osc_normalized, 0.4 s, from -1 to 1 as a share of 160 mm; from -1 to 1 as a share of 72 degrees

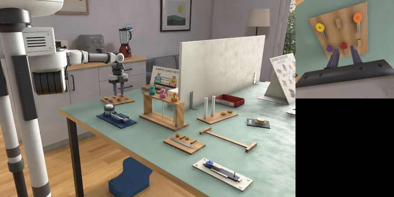R 776 337 906, -1 -1 -100, 98 -18 -1, 36. Base. Camera -53 -832 1317, 65 70 -30, 73 -68 -1

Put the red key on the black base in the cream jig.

[-0.005, -0.002, -0.136, 0.000, 0.000, 0.004, 0.35, 0.000, 0.000, 0.000]
